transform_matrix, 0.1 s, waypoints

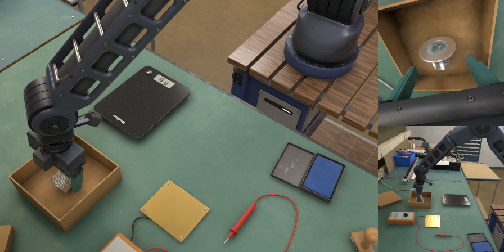R 873 -323 872, 9 -15 -98, -4 99 -16, 86. Camera 1066 181 1600, -50 -39 -77, -62 78 0
matrix: -0.995 -0.043 0.089 0.873 -0.056 0.987 -0.151 -0.323 -0.081 -0.155 -0.985 0.872; gripper: 0.086

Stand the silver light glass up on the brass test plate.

matrix: -0.995 -0.043 0.090 0.875 -0.056 0.987 -0.151 -0.328 -0.082 -0.155 -0.985 0.842
